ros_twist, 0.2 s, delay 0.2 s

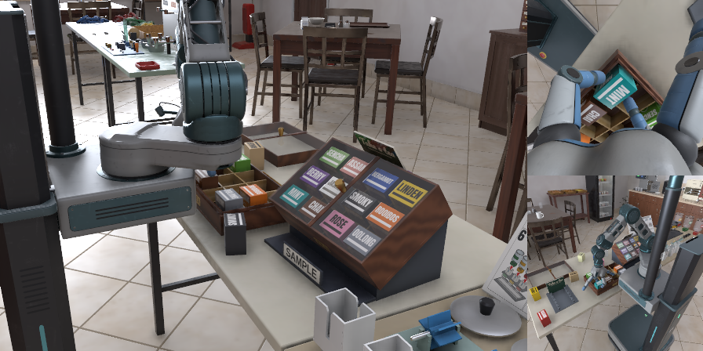R 270 263 80, 0 -1 -100, 100 0 0, 51, tips 0 -35 157, 126 0 136, 0 35 158, -126 0 136. Base. Camera -165 -1065 594, 40 84 -37, 90 -43 1

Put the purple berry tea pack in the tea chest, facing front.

twist: {linear: {x: 0.017, y: -0.012, z: 0.109}, angular: {x: -0.03, y: -0.03, z: 0.04}}
gripper: {position: 0.077}
thumb: {thumb_x: 0.000, thumb_y: -0.069, thumb_z: 0.000}
index: {index_x: -0.010, index_y: 0.000, index_z: 0.010}
middle: {middle_x: 0.000, middle_y: 0.068, middle_z: 0.000}
ring: {ring_x: 0.010, ring_y: 0.000, ring_z: 0.010}
cmd_vel: {linear: {x: 0.000, y: 0.000}, angular: {z: 0.00}}
